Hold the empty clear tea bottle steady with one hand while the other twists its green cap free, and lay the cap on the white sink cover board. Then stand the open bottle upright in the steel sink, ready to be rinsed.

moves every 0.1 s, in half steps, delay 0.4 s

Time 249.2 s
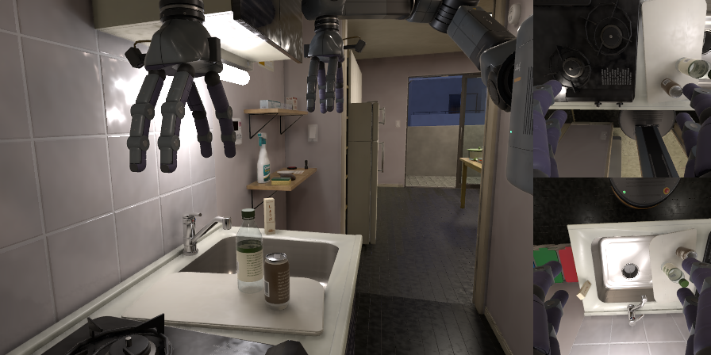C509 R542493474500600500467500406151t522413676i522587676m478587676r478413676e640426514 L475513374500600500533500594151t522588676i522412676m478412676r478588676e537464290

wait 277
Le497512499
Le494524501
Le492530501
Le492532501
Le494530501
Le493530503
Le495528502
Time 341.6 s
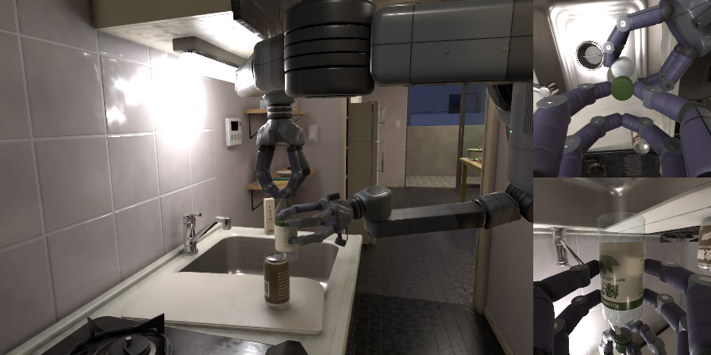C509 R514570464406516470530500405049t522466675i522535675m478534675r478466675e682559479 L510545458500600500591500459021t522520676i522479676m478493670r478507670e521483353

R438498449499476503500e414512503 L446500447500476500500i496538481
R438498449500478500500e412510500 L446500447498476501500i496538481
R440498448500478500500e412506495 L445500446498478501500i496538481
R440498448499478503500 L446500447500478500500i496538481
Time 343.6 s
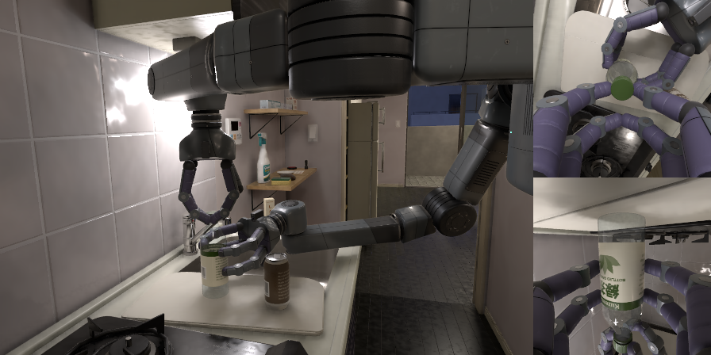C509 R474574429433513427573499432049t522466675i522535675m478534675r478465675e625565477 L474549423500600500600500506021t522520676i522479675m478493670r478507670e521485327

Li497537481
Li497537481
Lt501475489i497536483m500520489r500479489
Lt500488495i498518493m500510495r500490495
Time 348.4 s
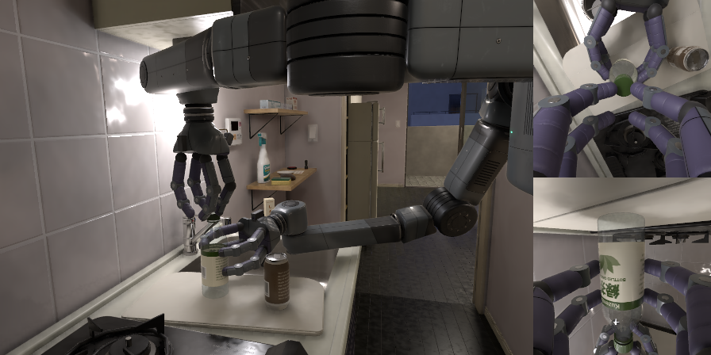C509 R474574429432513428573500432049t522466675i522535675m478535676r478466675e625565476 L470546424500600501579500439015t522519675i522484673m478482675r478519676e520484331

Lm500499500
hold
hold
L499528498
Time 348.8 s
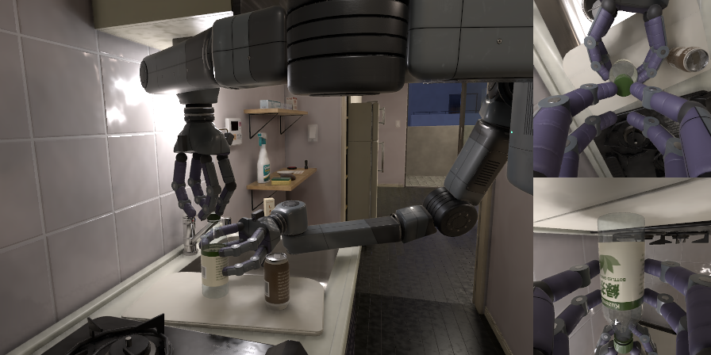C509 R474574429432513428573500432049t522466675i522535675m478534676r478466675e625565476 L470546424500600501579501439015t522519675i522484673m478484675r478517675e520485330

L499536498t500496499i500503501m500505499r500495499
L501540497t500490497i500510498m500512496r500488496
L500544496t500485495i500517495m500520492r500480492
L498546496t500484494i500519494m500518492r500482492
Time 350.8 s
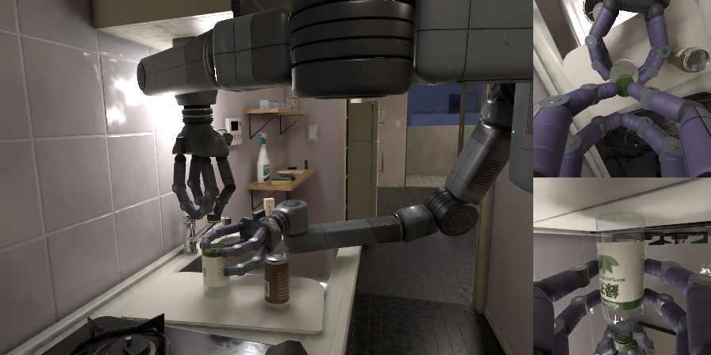C509 R475574429432513428573500432050t522465675i522535675m478535676r478465675e625565477 L470547424501600504579501439011t522515673i522486672m478494671r478507671e520486329

hold
hold
hold
hold
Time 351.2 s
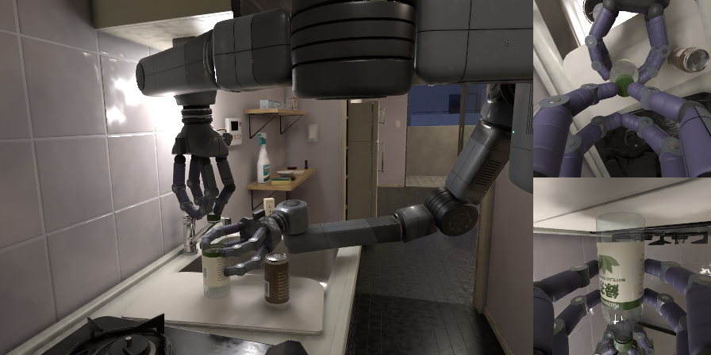C509 R475574429432514428573500432050t522465675i522535675m478535676r478465675e625565477 L470547424502600504579501439011t522515673i522486672m478494671r478507671e520486329

hold
hold
hold
hold
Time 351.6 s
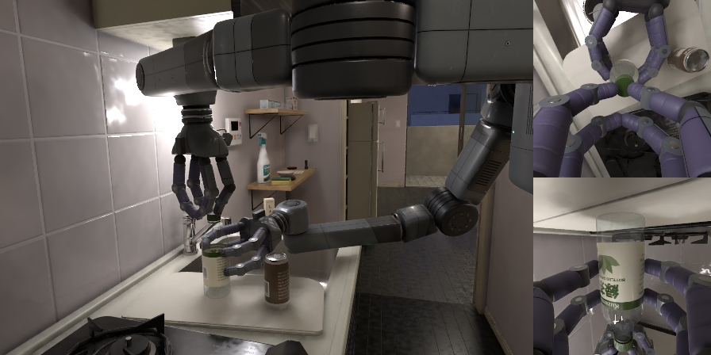C509 R475574429432514428573500432050t522465675i522535675m478535676r478465675e625565477 L470547424502600504579501439011t522515673i522486672m478494671r478507671e520486329

Rt500508498m500487496r500514497
hold
L500566496491496504500
L500566496490490502500
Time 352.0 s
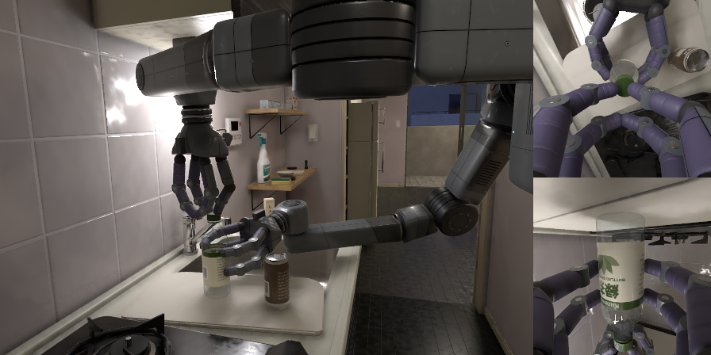C509 R475574429432514428573500432050t522465675i522535675m478535676r478465675e625565477 L470547424502600504579501439011t522515673i522486672m478494671r478507671e520486329

L501566493490484502500
L502566495490480502500
L502566495490478502500
L501566493488476503500
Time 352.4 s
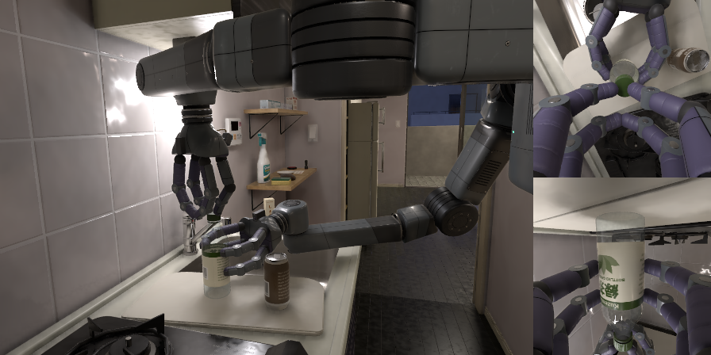C509 R475574429432514428573500432050t522465675i522535675m478534675r478464675e625565477 L470547424501600504580502440011t522515673i522485672m478494671r478507671e521486329

L501566493488474503500
L503566492490474502500
L501566493490476502500
L501566493489478500500
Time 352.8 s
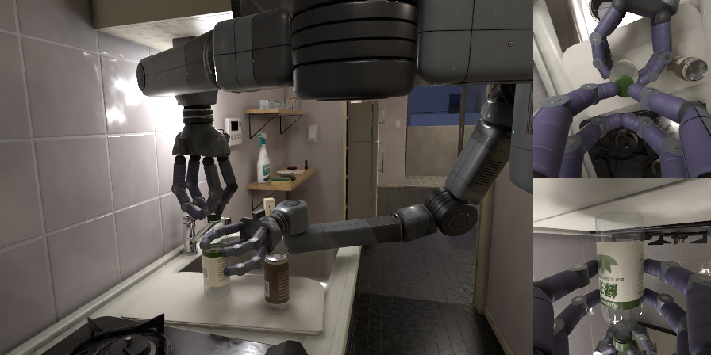C509 R475574429433513427573500432050t522465675i522534675m478534675r478464675e625565477 L471547423502600505587501451011t521515673i522486672m478494671r478507671e521486328

L500566496487484501500
hold
hold
hold
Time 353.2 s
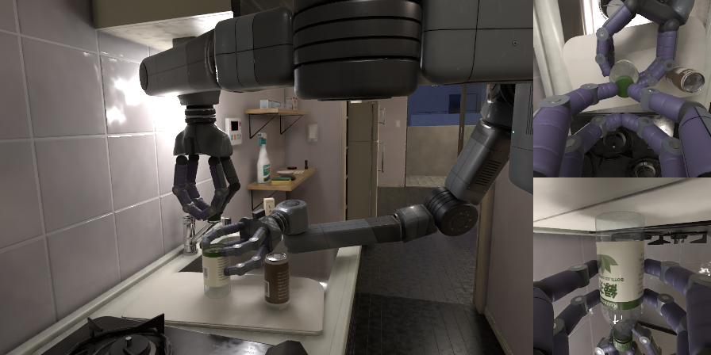C509 R475574429433513427573500432050t523465675i522534675m478534675r478464675e625565477 L472547423501600505595501468011t520515673i522486672m478494671r478507671e521486327

L498566495489498500500
hold
hold
hold
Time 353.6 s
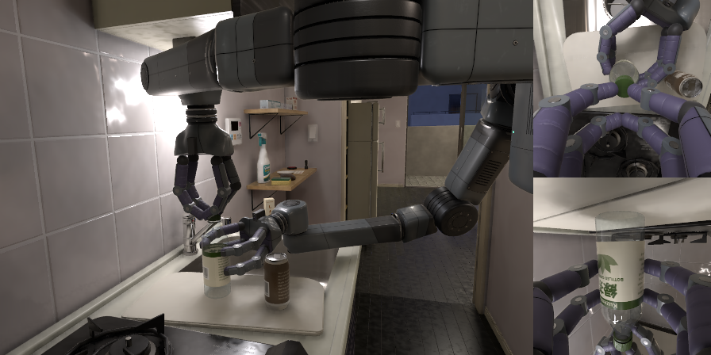C509 R475574429433513427573500432050t523465675i522534675m478534675r478464675e625565477 L472547423501600505596501472011t521515673i522486672m478494671r478507671e521486327

hold
hold
hold
hold
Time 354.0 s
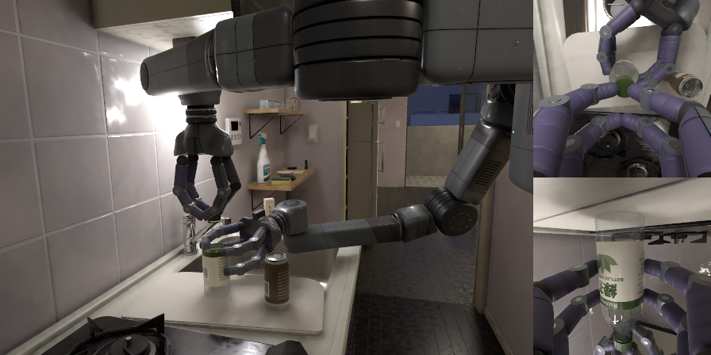C509 R475574429433513427573500432050t523465675i522534675m478534675r478464675e625565477 L472547423501600505596501472011t521515673i522486672m478494671r478507671e521486327

hold
hold
hold
L500566496487490501500
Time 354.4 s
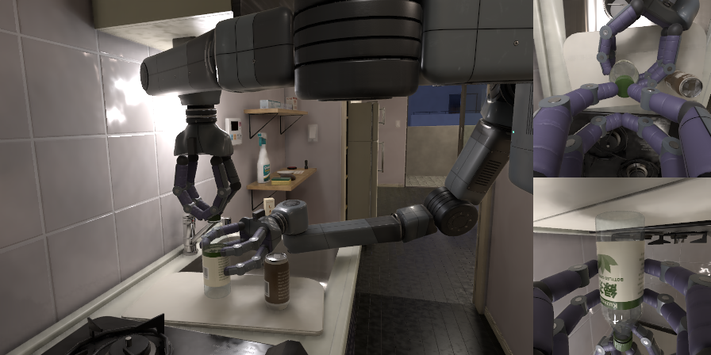C509 R475574429433513427573500432050t523465675i522534675m478534675r478464675e625565477 L472547423501600505596501472011t521515673i522486672m478494671r478507671e521486327

L502566495487482501500
L504566494489474500500
L504566494489466500500
L505566496488462499500
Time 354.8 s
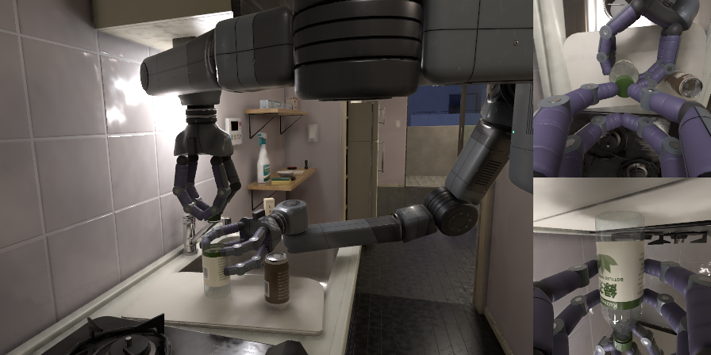C509 R475574429433513427573500432050t523465675i522534675m478534675r478464675e625565477 L472547423501600505596501472011t521515673i522486672m478494671r478507671e521486327

L505566496488462499500
L505566496488462499500
L507566497488462497500
L505566498488462497500
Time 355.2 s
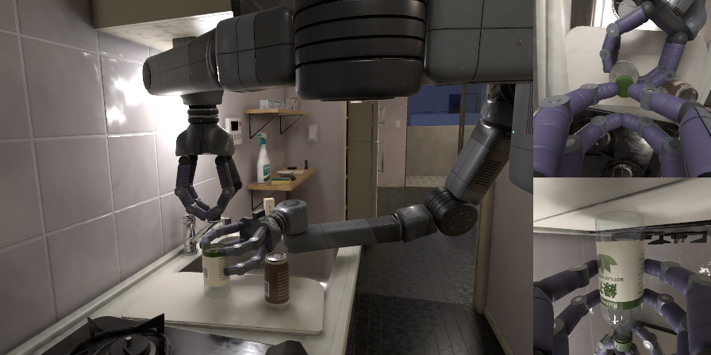C509 R475574429433513427573500432050t523464675i522534675m478534675r478464675e625565477 L473547422500600505599501489011t521515673i522486672m478494671r478507671e521486325

L505566498488462497500
L505566498488464497500
L505566498487464495500
L504566500489462494500
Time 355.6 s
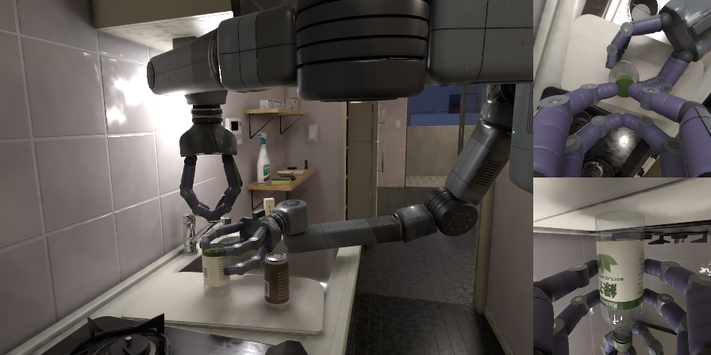C509 R475574429433513427573500432050t523464675i522534675m478534675r478464675e625565477 L475547423499600506598500521011t521515673i522485672m478494671r478507671e521486324

L504566500489462494500
Rt499510498m501489498r501515497 L504566500489464494500
L504566500489466494500
L502566499488472492500
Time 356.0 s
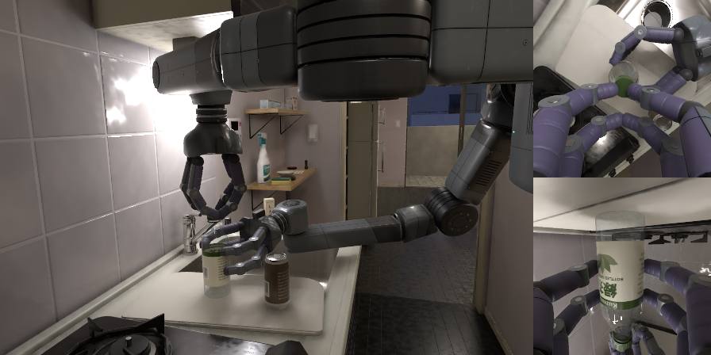C509 R475574429432513427573500432050t523464675i522534675m478534675r478464675e625565477 L476547423498600505588499547011t521515673i522485672m478494671r478507671e521487324

L500566500490480491500
L499566498490488491500
Le497510519
Re499500498
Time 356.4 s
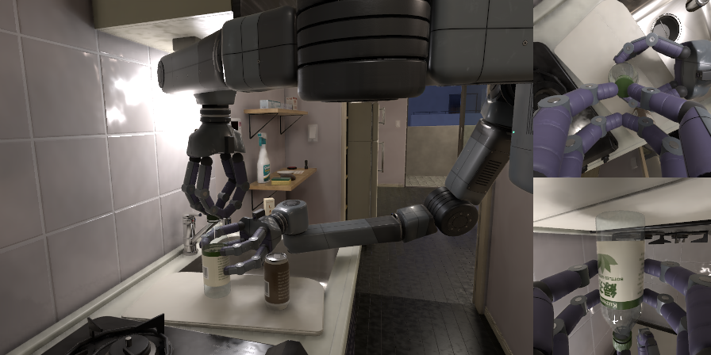C509 R475574429432513428573500432050t522464675i522534675m478534675r478464675e625565477 L477547424497600505573499568011t521515673i522485672m478494671r478507671e521486325

hold
hold
hold
hold
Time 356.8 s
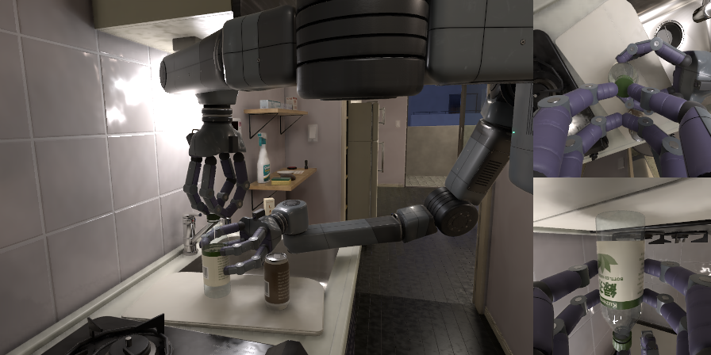C509 R475574429432513428573500432050t522464675i522534675m478534675r478464675e625565477 L477546424496600504568499573011t521515673i522485672m478494671r478507671e521486325

hold
hold
hold
hold
